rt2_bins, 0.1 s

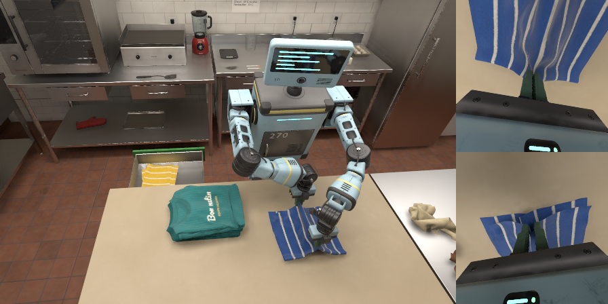R 354 20 898, 1 1 -100, -6 100 1, 13. L 585 31 903, 2 1 -100, -4 100 0, 3. Base. Camera 1169 -465 2004, -74 11 -67, 12 99 3

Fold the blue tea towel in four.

0 127 128 136 128 128 128 240 127 128 136 128 127 128 255 128 128 128
